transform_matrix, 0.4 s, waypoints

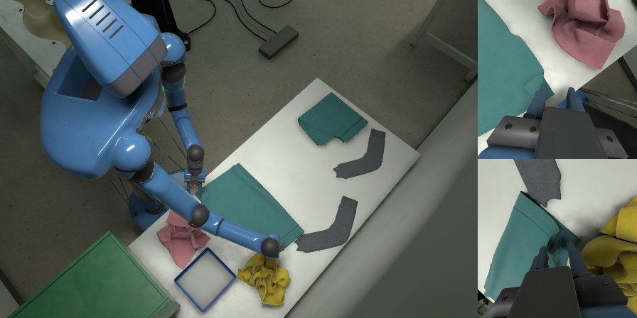R 632 -275 887, 18 29 -94, 14 -95 -26, 40. L 211 -97 890, 2 -48 -88, -97 -21 10, 40. Base. Camera 484 -662 2513, -5 43 -90, 98 19 3
right matrix: 0.973 0.144 0.181 0.632 0.088 -0.954 0.287 -0.275 0.214 -0.263 -0.941 0.887; gripper: 0.040
left matrix: 0.228 -0.973 0.017 0.211 -0.852 -0.208 -0.481 -0.097 0.472 0.095 -0.877 0.890; gripper: 0.040
base: 0.000 0.000 0.000

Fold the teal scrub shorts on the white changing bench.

right matrix: 0.973 0.144 0.182 0.632 0.087 -0.954 0.287 -0.276 0.215 -0.263 -0.941 0.986
left matrix: 0.228 -0.973 0.018 0.211 -0.851 -0.208 -0.481 -0.098 0.472 0.095 -0.876 0.988
